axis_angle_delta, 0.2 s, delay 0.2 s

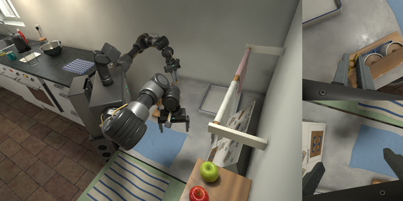R 360 -331 331, 0 0 -100, -98 18 0, 110. L 486 221 214, 15 -47 -87, -96 -29 -1, 14. Base. Camera 282 -887 1026, -1 75 -66, 98 -12 -14

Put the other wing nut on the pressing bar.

right position: 0.0 0.0 0.0; rotation: -0.73 -0.68 -0.03 0.1
left position: -3.5 2.4 -0.8; rotation: -0.07 0.91 -0.40 0.3; gripper: 1.0
base: 0.0 0.0 0.0
